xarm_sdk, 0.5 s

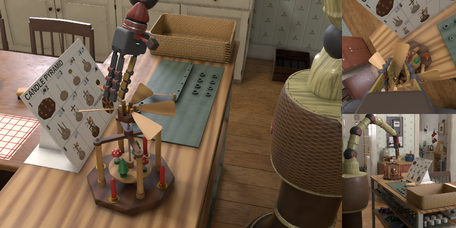R 666 373 296, 20 35 -91, -44 -80 -40, 31. Base. Camera 308 1301 907, 17 -80 -57, -97 -22 2
arm.set_servo_cartesian([666.5, 373.4, 295.9, -156.1, -0.3, -29.0])
arm.set_gripper_position(199)
base.move(0.0, 0.0, 0.0)

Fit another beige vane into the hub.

arm.set_servo_cartesian([653.3, 363.4, 292.1, -156.1, 0.8, -44.4])
arm.set_gripper_position(0)
base.move(0.1, -0.2, 0.0)
